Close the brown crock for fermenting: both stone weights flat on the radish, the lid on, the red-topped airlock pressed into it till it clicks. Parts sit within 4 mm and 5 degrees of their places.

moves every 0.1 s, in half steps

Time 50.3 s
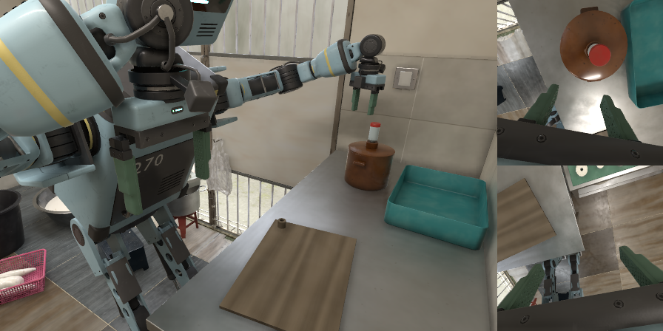C523 R474553345501600499442500419110e410532317 L599566521500600500547500412062e535543552

done
